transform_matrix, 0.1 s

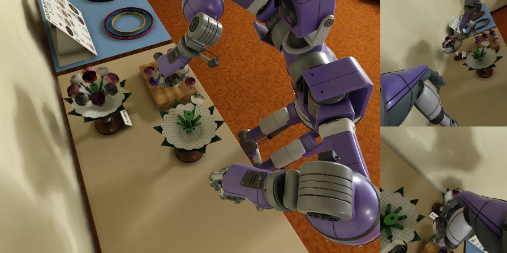R 488 0 328, -5 -29 -96, 98 15 -10, 40, tips 15 18 124, 23 73 125, 5 73 126, -10 42 56. L 395 435 423, 0 0 -100, -77 64 0, 80, tips 15 1 125, 24 -94 125, 6 -94 125, -10 -40 66. Base. Camera 531 625 984, -9 -55 -83, -99 15 0
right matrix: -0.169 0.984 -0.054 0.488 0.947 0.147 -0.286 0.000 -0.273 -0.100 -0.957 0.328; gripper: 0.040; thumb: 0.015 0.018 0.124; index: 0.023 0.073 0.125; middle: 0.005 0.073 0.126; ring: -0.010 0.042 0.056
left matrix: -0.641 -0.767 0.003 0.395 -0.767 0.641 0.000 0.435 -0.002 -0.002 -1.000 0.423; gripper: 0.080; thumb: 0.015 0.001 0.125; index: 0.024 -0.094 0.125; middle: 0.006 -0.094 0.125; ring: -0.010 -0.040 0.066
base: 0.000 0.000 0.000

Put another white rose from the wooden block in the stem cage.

right matrix: -0.320 0.944 -0.083 0.494 0.904 0.277 -0.326 0.054 -0.285 -0.180 -0.942 0.332; gripper: 0.025; thumb: 0.016 0.040 0.119; index: 0.022 0.062 0.123; middle: 0.005 0.061 0.122; ring: -0.010 0.043 0.056
left matrix: -0.643 -0.766 0.003 0.395 -0.766 0.643 -0.001 0.436 -0.001 -0.003 -1.000 0.422; thumb: 0.015 0.000 0.125; index: 0.023 -0.094 0.126
